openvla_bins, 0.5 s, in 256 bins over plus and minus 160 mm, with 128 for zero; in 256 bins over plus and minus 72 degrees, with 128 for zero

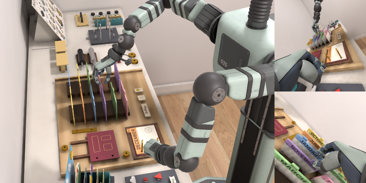R -150 -43 1608, -6 86 51, -97 6 -22, 18, tips 13 24 105, 20 55 105, 5 55 105, -8 34 55. L 65 223 1338, 4 51 86, 68 61 -40, 0, tips 18 -37 68, 14 -41 105, 5 -36 63, -8 -34 56. Base. Camera 1087, 1 -80 -60

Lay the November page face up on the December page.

127 129 129 128 128 128 56 128 128 128 128 128 128 128 128 128 128 128 128 128 128 128 128 128 128 0 128 128 128 128 128 128 128 128 128 128 128 128 128 128 128
